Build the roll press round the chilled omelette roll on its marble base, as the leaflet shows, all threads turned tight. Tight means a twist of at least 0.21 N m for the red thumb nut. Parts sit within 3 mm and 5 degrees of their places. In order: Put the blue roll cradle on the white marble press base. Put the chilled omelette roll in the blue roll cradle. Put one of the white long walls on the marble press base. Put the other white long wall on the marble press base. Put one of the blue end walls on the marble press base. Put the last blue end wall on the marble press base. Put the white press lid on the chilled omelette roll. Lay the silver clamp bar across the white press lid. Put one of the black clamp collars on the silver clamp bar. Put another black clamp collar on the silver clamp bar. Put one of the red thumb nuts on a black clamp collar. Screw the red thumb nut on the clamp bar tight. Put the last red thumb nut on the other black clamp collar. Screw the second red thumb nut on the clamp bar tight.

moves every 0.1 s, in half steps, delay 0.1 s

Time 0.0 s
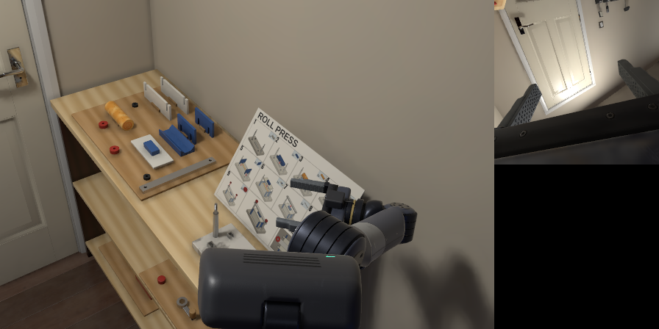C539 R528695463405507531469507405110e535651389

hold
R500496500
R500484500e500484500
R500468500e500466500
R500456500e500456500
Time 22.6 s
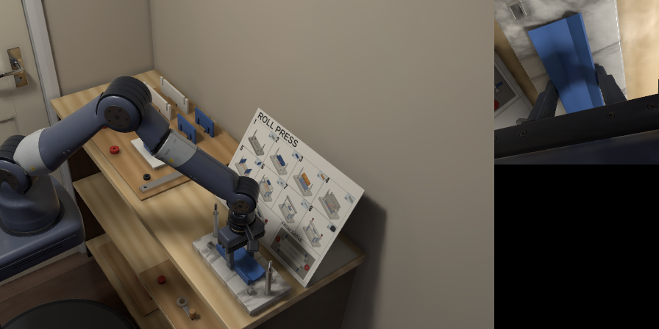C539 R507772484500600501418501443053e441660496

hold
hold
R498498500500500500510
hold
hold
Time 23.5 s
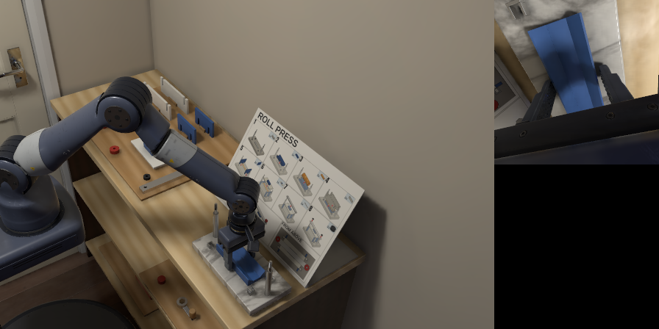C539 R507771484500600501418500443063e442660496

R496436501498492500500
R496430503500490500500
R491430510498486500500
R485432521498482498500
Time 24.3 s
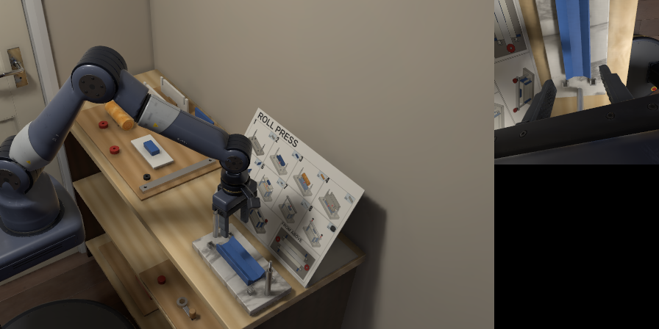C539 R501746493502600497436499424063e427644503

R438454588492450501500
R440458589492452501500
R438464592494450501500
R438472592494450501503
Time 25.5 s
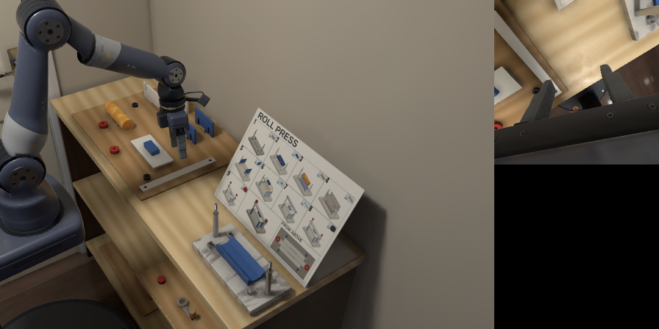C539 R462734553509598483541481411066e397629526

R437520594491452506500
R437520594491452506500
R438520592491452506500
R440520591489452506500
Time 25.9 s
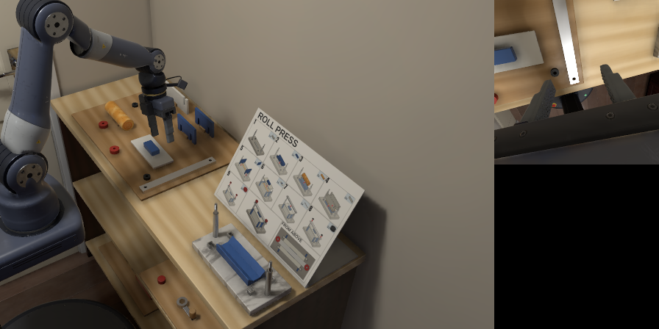C539 R448739574513597479571476434066e394631536

R439520594489452508500
R439520594488454510500
R436520592488454510500
R438520592488454510500
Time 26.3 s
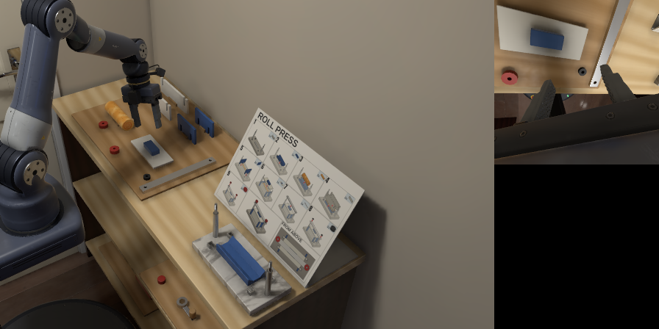C539 R434744594516596475591476466066e392636550

R438520592486454511500
R438520592486454511500
R436520592486454513500
R438518592488454512500
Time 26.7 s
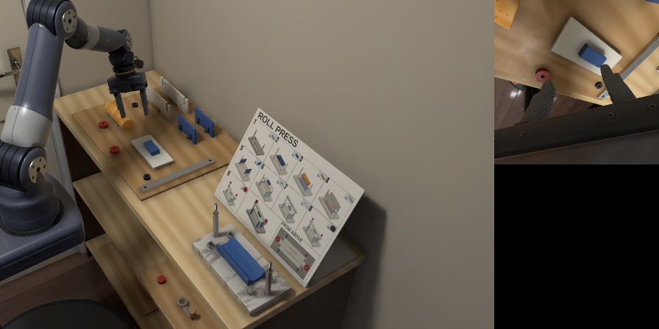C539 R421748615518594470598482502066e388645565

R439518594488454510500
R438518592486454511500
R442520587486456511500
R445520580488458510500
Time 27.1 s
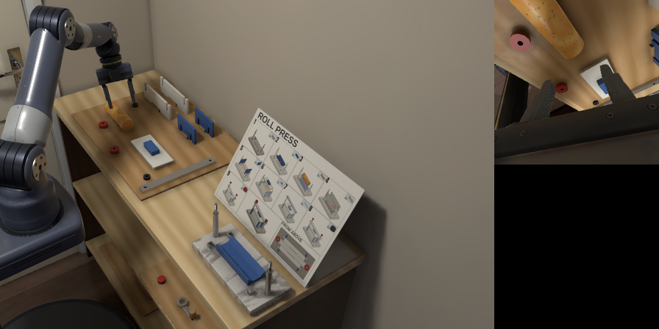C539 R407752635521592467593492537066e381659580

R463526555493472507500
R479532532497484505500
R492522514498492502500
hold
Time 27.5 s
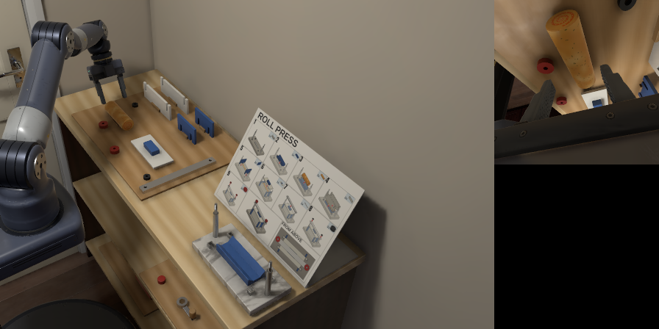C539 R398758648523591465582501557066e377673590

hold
hold
hold
hold
R503498495
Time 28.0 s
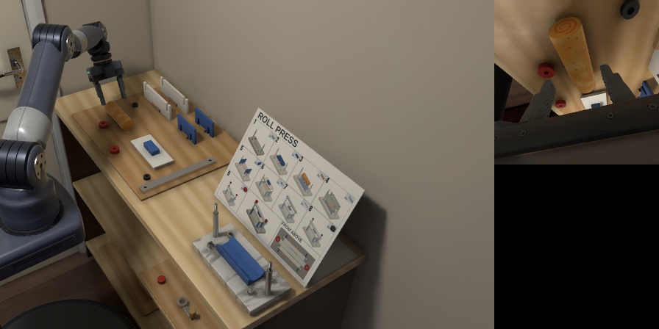C539 R398759649524591466581501559066e376675591

hold
R501498496
hold
hold
R505512491
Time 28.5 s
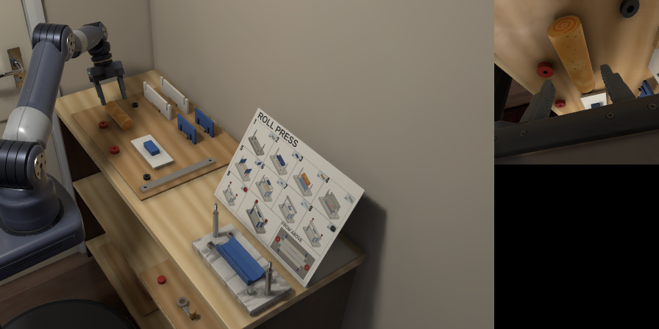C539 R398759649524591466581501558066e377674590

R510526486
R512532486
R510532486502502500500
R509530484
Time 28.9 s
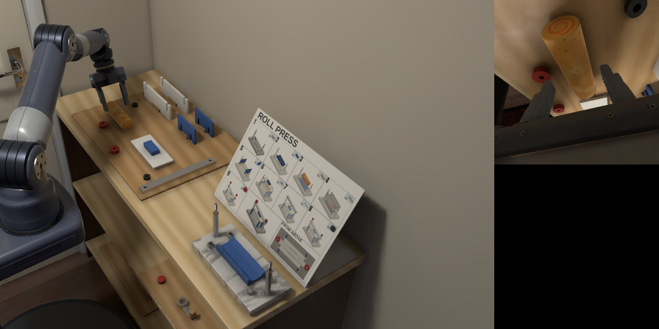C539 R400765647524591466581501558066e378675591

R508526486
R506520489
R505514491
hold
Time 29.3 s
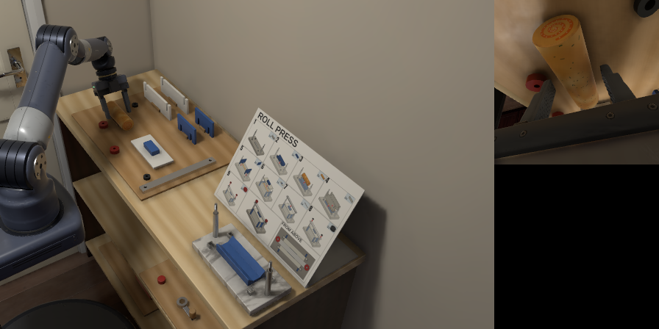C539 R402771644524591466582501558066e379675591

hold
R500498498500500500495
hold
R500498498500500500495
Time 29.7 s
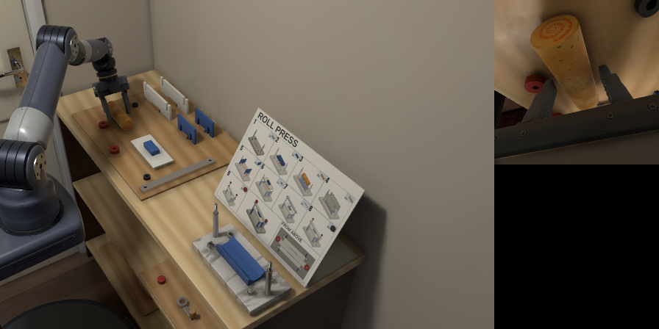C539 R402771644524591466582501558061e379676591

hold
R500498498500500500495
hold
R499498496500500500495
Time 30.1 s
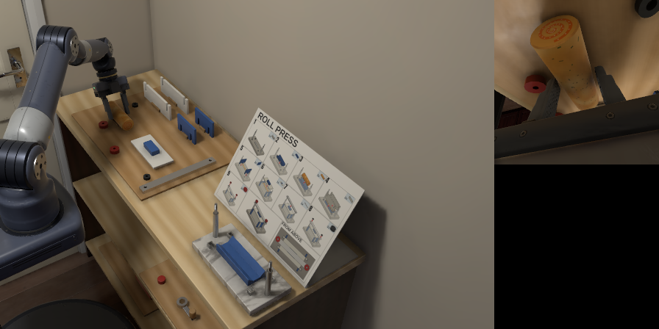C539 R402771644524591466582501558052e379676591

hold
R500498498502500500495
hold
R500498498500500500495
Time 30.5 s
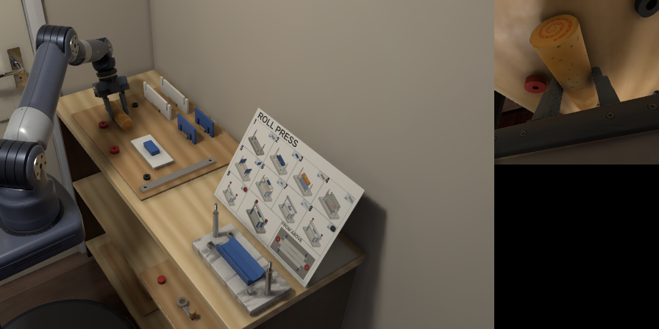C539 R402771644524591466582500558043e379676591

hold
R500498498500500500495
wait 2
R506480487
R514462475
R529448455
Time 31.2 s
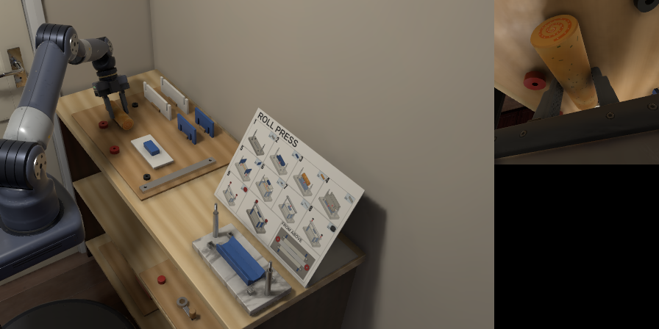C539 R403769643524591466582500558042e379674590

R540448438
R548444427
R548446425
R550446423
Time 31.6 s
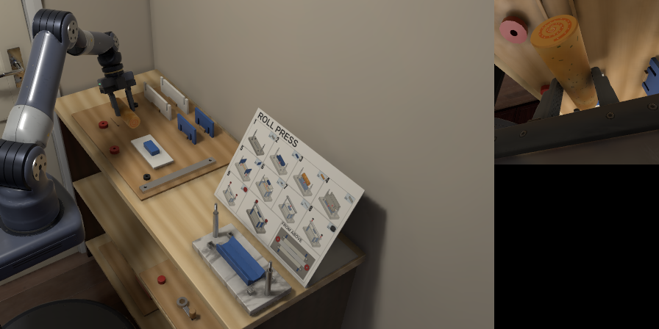C539 R412758630524591466582500558042e383660581

R551450420
R555454416
R556460413
R555466416
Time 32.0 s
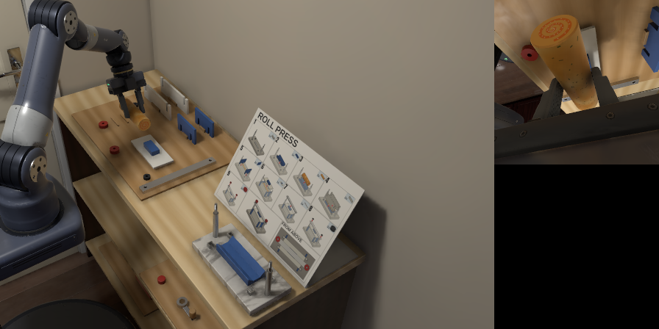C539 R423748612524591466582500558042e387647568

R555472416
R556476411
R556480411
R558482409
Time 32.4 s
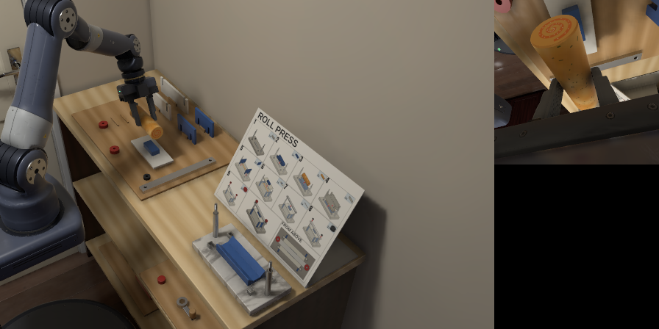C539 R436743594524591466582500558042e391638555

R556484413
R556486413
R558484411
R556484413
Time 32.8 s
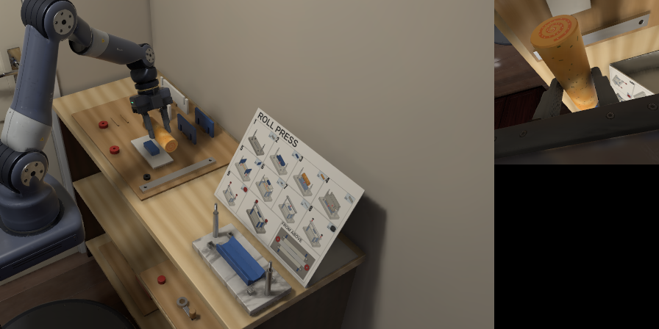C539 R448740575523591466582500558042e394633543

R556484411
R556484411
R558484411
R556484413
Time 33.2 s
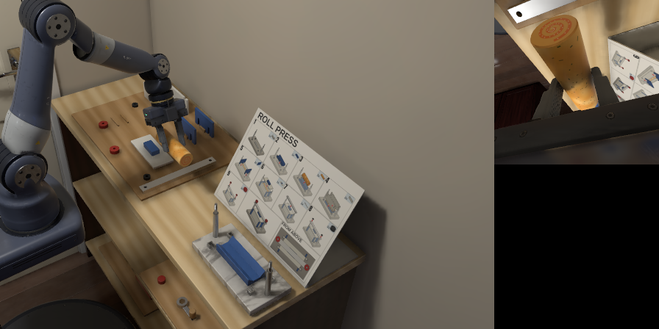C539 R461737556523591467582500558042e396631533

R558486411
R556486413
R557484415
R556484413
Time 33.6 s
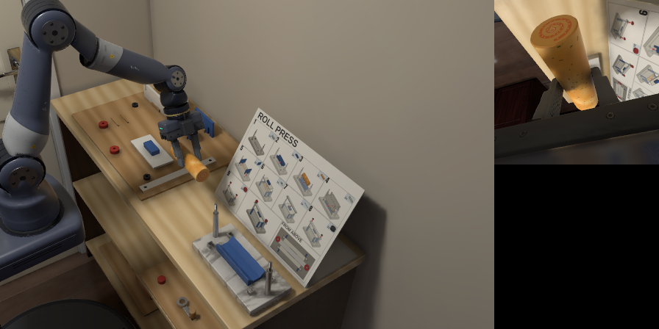C539 R473734537523591467582500558042e399630526

R558484413
R558484413
R559484415
R557484415
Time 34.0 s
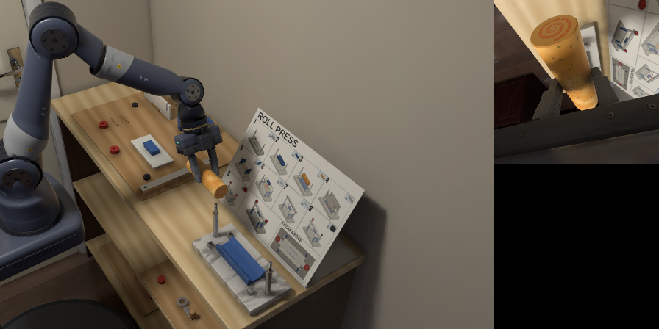C539 R486731518523591467582500558042e403630519

R556486413
R556492413
R556504411
R553522416
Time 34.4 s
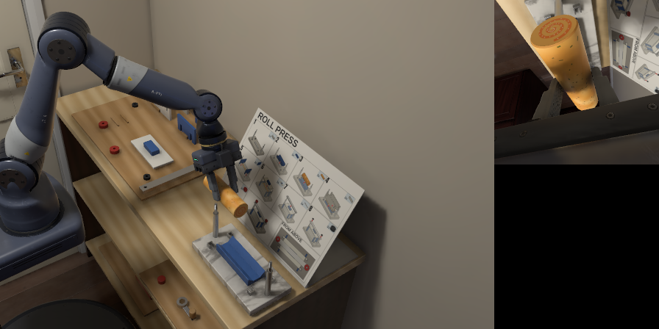C539 R499729499524591467582500558042e410633513

R548542425
R532568448
R519588470
R506592489500500498500
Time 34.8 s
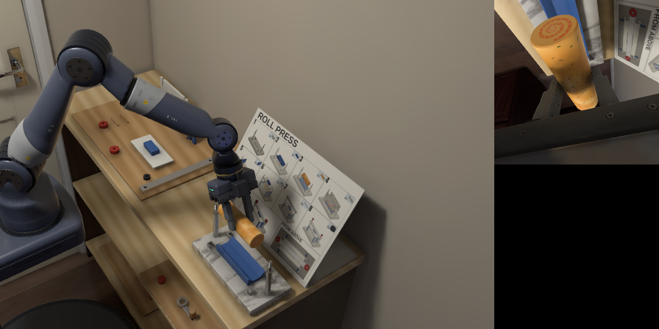C539 R507741484524591466582500558042e421639507

R500584500
R498566502
R498546502
R498522502
